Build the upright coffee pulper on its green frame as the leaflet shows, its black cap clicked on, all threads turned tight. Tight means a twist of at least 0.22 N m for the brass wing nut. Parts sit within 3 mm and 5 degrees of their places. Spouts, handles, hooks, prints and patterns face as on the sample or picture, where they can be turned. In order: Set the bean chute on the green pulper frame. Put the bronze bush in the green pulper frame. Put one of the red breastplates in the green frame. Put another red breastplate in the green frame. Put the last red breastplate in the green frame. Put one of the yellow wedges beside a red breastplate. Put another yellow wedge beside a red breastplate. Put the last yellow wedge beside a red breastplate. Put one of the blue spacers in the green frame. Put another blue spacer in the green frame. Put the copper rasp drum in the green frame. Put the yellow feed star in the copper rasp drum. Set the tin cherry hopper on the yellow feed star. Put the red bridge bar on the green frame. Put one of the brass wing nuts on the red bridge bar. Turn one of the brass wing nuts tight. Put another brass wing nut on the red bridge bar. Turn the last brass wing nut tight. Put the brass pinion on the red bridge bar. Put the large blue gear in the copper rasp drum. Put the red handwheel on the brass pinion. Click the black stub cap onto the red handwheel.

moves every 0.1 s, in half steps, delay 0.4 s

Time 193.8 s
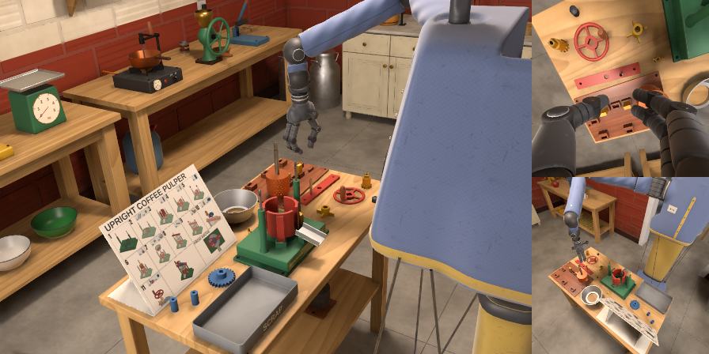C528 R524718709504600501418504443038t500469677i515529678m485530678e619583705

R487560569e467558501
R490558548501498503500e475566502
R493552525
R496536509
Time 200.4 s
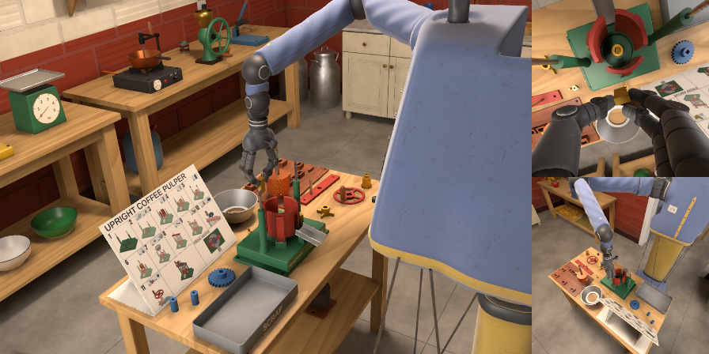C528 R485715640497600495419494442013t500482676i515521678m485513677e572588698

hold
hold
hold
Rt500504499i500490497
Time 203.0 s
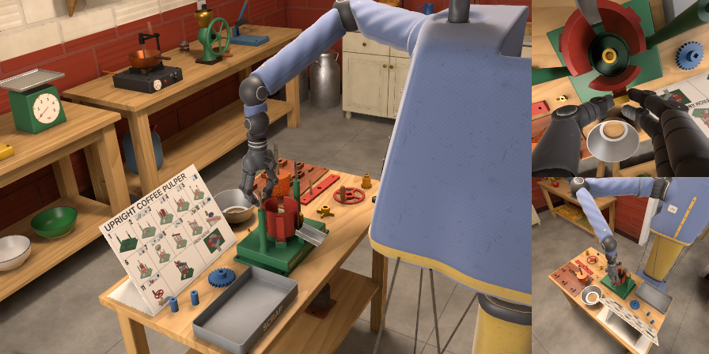C528 R485729634497600496418495443014t500481677i515520678m485513677e565597696

R501512498
R502506496
R502502496
hold
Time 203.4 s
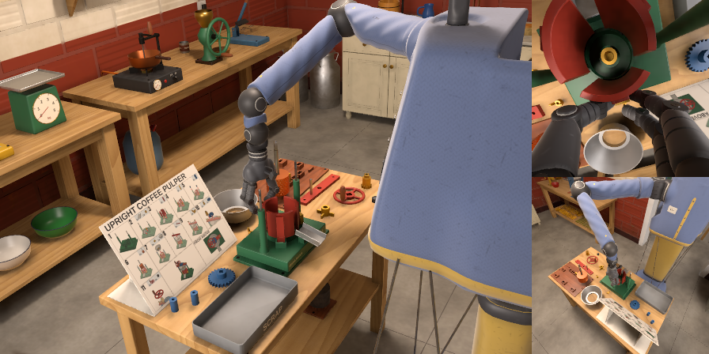C528 R485736634499600497418497442014t500481677i515520678m485513677e562600695

hold
hold
R501498498t500512496i500486495m500494498
R501500498t500513495i500487495m500493497
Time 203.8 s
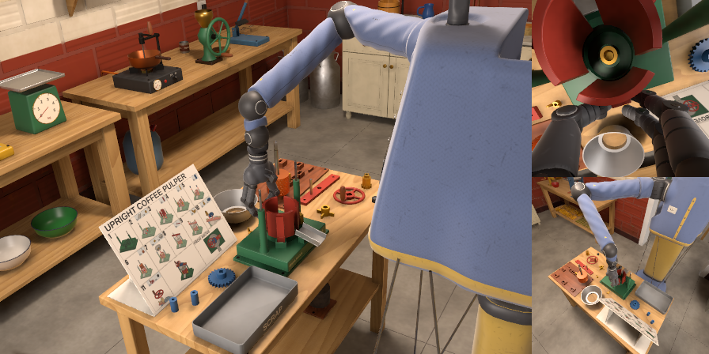C528 R485739634499600497418497442014t500481677i515520678m485513677e562602694

Rt500504498i500495498m500498499
R500500496t500498500i500501500m500505501
Rt500496500i500502500m500508502
Rt500496500i500503500m500508501
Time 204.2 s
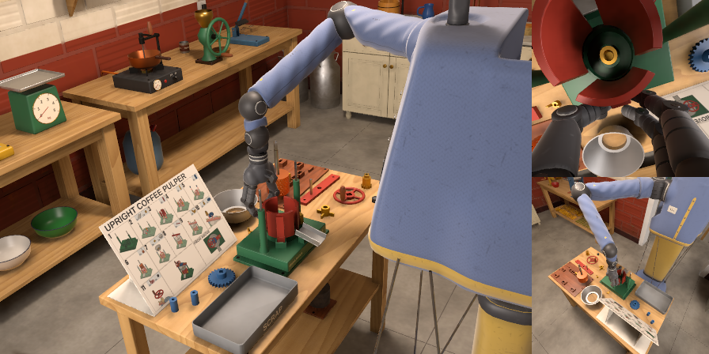C528 R485739634499600497418497442012t500481677i515520678m485511676e562602694

R501498498t500495500i500504500m500507501
Rt500491500i500508500m500512501
Rt500493500i500506500
Rm500508501
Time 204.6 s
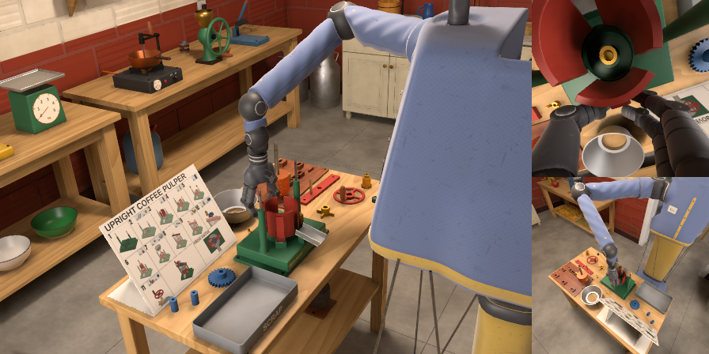C528 R485739634499600497418497442015t500479677i515521678m485513676e562602694

Ri500501500m500504501
hold
hold
R501494498m500501500
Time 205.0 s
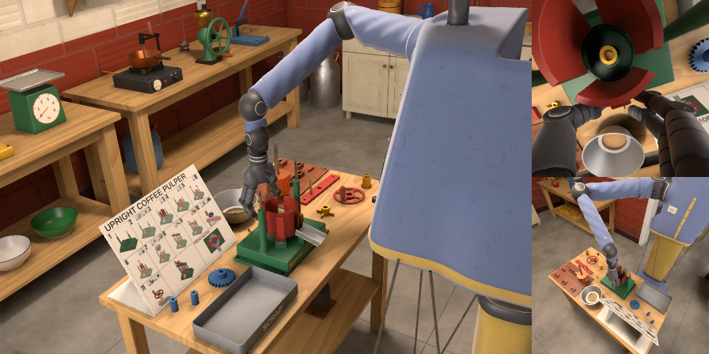C528 R485740634499600497418497442034t500471677i515528678m485525677e562602694

R498476499
R495456502
R487438505500494500500
R483432510502484501500e505456502
R486446507503464503500e501460498
R493466501505446504500e499472497
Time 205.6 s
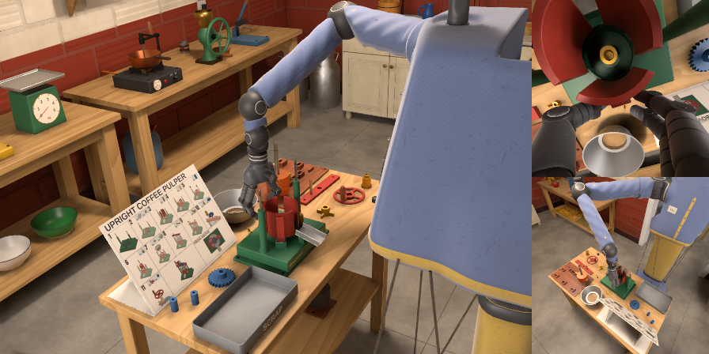C528 R485738634499600497418497442036t500470677i515529678m485528678e562601695

R501480498507436503500e502478501
R500478500508436506500e501476498
R502482496509436504500e497478497
R504484495508436501500e499482497
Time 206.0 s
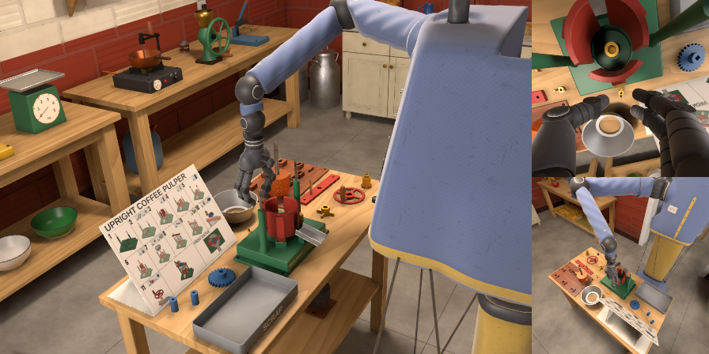C528 R482726636497600498426496432036t500470677i515529678m485528678e563593695

R503482493508436501500e499480497
R506484492508436501500e501480498
R509486489510436502500e499484497
R512490488510436502500e501486498
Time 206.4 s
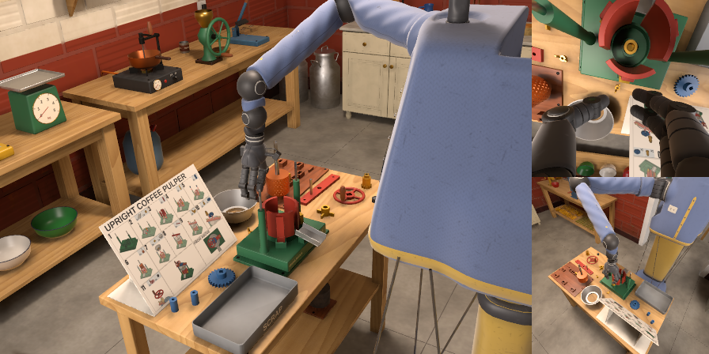C528 R482723636494600501465499406036t500470677i515529678m485528678e563588694

R513494486510436502500e501486498
R512496488511436500500
R513498486512436499500
R513500486512436499500
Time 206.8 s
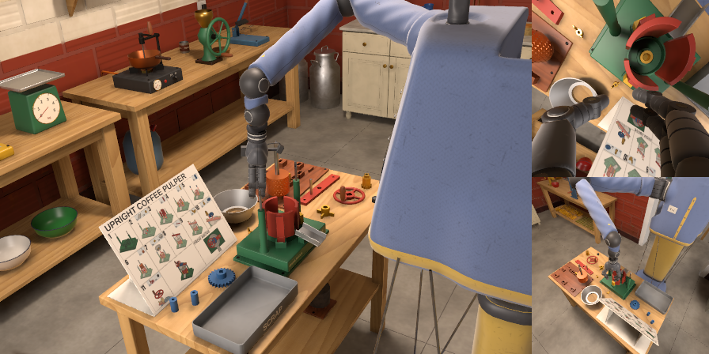C528 R483720635492600504511505401036t500470677i515529678m485528678e562583694

R515504485512438499500e498496499
R515512485512442499500e504516506
R518532484509464500500e508552512
R518552484504486500500
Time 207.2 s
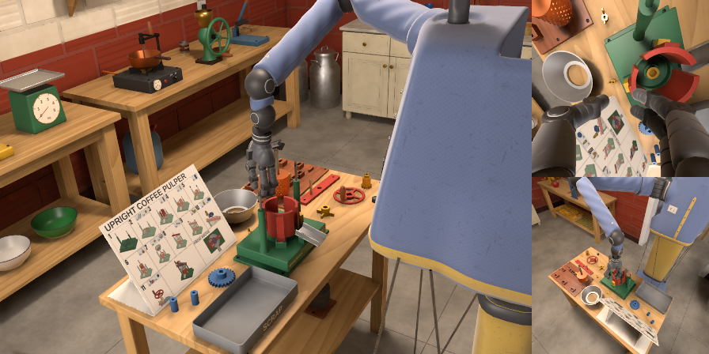C528 R485719633489599507555512417036t500470677i515529678m485528678e561580693

R513552490
R505538493
R502520495
R502508496
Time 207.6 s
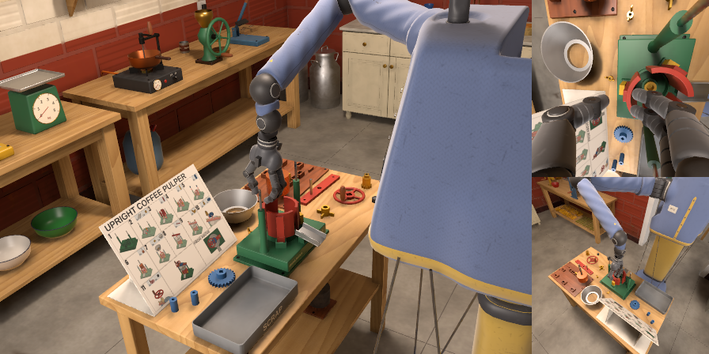C528 R488723630487599510582517445036t500470677i515529678m485528678e561584693

hold
hold
hold
R504502495499498502500
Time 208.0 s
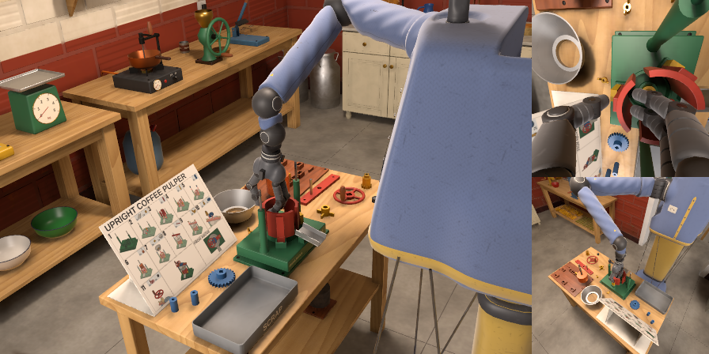C528 R490732629487599510582517446036t500470677i515529678m485528678e559591693

R507510494
R511514496
R509514495
R507514494
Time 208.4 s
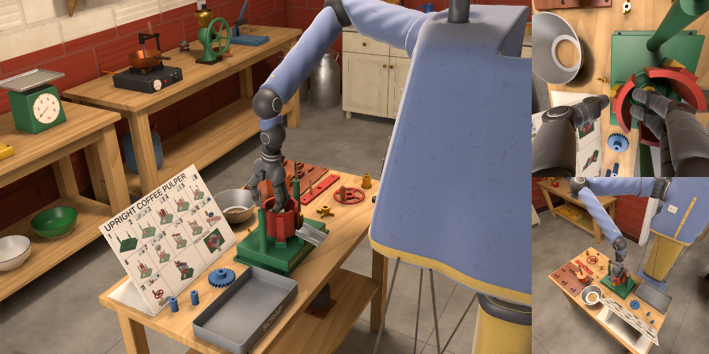C528 R490732629486599510582517446036t500470677i515529678m485528678e559591693

R506514492
R505516493
R505522493
R506528496e500520500
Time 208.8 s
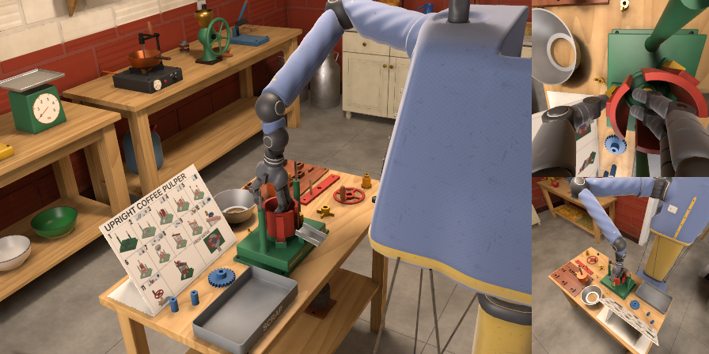C528 R492736629486599509583517446036t500470677i515529678m485528678e560594694

R508534497e496520498
R508536497t500504501
R508534497
R508528497t500505501
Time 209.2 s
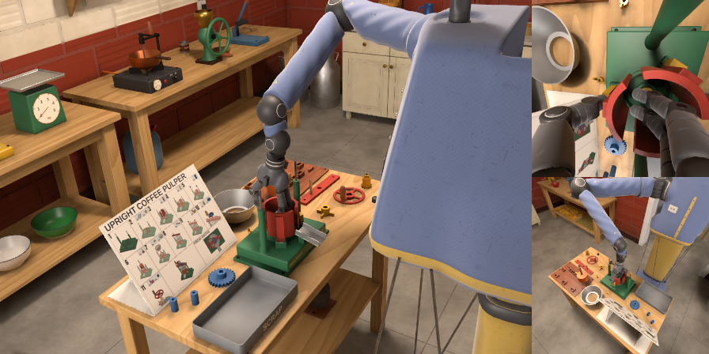C528 R492737628484598510582519446038t500468676i515529678m485528678e560595694

R509524495t500506501
R509524495
Rt500507501
Rt500508501
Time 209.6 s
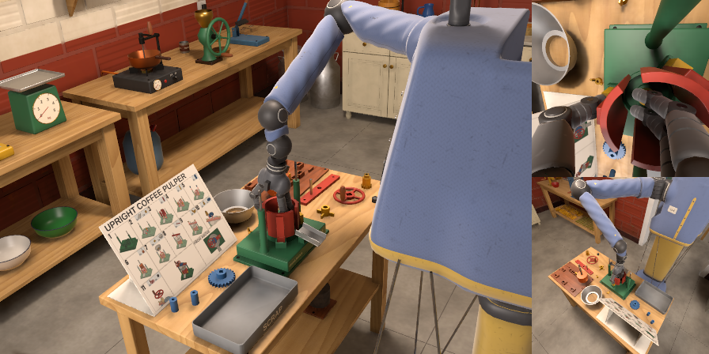C528 R492741628483598511582520447039t500467676i515529678m485528678e559597693

Rt500509501
R506522496
R505516498t500509500
R503506497t500509500
R501498498t500509500
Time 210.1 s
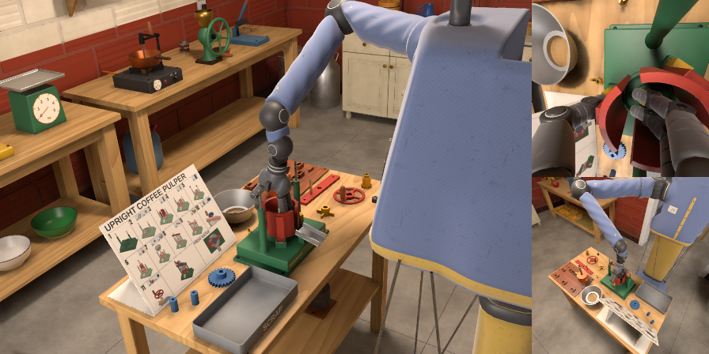C528 R492741628482598511582521447039t500467677i515529678m485528678e559598693

R497488501
R497476503t500507499
R497468503t500504498
R498474499t500502498e504482502
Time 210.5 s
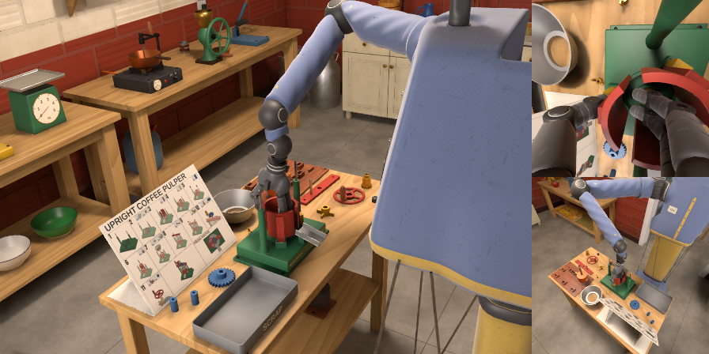C528 R492740628483598511582521447037t500469678i515529678m485528678e560598693

Rt500499499
Rt500498499
R501500498t500498499
Rt500497499
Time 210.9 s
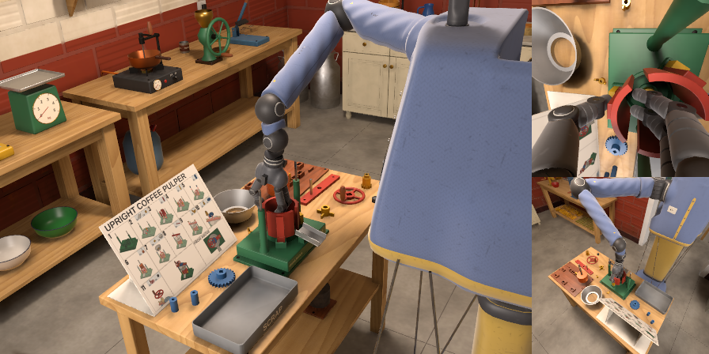C528 R491736629485598509583518446030t500476677i515529678m485528678e560595694

R501496498t500496500
R501480498t500503501i500494500m500495500
R501450498t500503501
R502422505497500501500
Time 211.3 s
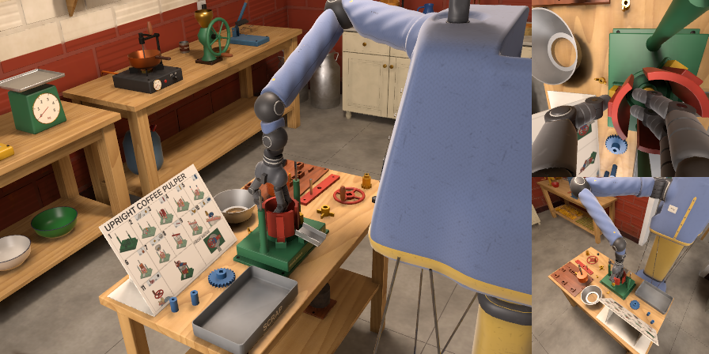C528 R491735629486599509583517446032t500474676i515529678m485528678e560593693

R505404518492500503500t500502499i500497499e572446525
R509400539488498503500t500509497i500492497m500493498e600448531
R513408560488498503500t500502499i500497499m500499499e620460535
R516422577486498502500t500506499i500495499m500496499e630476533
